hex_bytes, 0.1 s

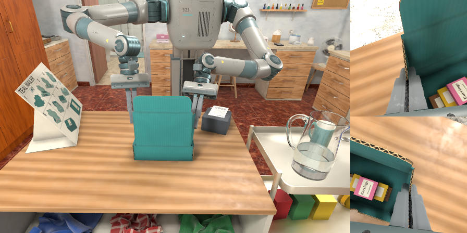R -150 387 701, 5 97 -25, -98 0 -19, 3. L 72 405 694, -20 71 -68, -96 0 28, 3. Base. Camera 547, 0 47 88, 100 -1 0

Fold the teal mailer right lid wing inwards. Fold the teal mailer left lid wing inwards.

7E97DF8087D983F8AEF707EA81D7FF88085578CF6C800800800
